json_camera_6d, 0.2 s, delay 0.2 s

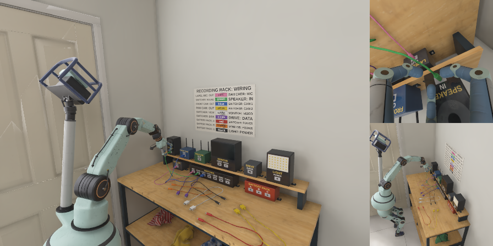R -150 251 1566, 38 79 49, 9 -56 83, 35, tips 0 -26 132, 22 13 132, -22 12 132. Base. Camera 628, -5 -99 -15
{"arm": {"position": [-0.150, 0.251, 1.566], "rotation": [-0.922, 0.265, 0.282, 0.092, -0.557, 0.825], "gripper": 0.035, "thumb": [0.000, -0.026, 0.132], "index": [0.022, 0.013, 0.132], "middle": [-0.022, 0.012, 0.132]}, "base": [0.000, 0.000, 0.000]}

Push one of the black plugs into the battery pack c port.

{"arm": {"position": [-0.189, 0.216, 1.550], "rotation": [-0.922, 0.264, 0.282, 0.093, -0.556, 0.826], "gripper": 0.035, "thumb": [0.000, -0.026, 0.132], "index": [0.023, 0.014, 0.132], "middle": [-0.021, 0.012, 0.132]}, "base": [0.000, 0.000, 0.000]}
